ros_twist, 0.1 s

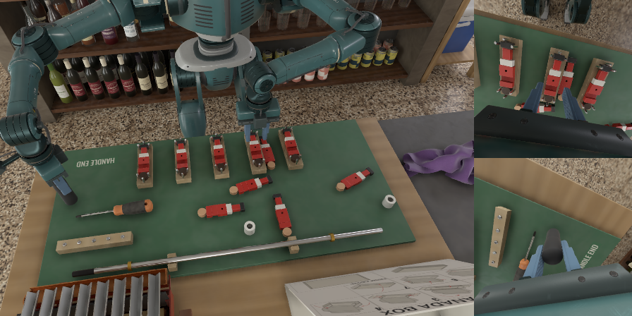R 469 -512 924, -1 1 -100, -87 -49 0, 33. L 423 17 917, 0 0 -100, 10 99 0, 38. Base. Camera 1049 -197 1655, -60 15 -79, 24 97 0

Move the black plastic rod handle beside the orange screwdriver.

right_twist: {linear: {x: 0.009, y: -0.072, z: -0.010}, angular: {x: 0.03, y: 0.05, z: -0.21}}
right_gripper: {position: 0.000}
left_twist: {linear: {x: 0.000, y: 0.000, z: 0.000}, angular: {x: 0.00, y: 0.00, z: 0.00}}
left_gripper: {position: 0.038}
cmd_vel: {linear: {x: 0.000, y: 0.000}, angular: {z: 0.00}}
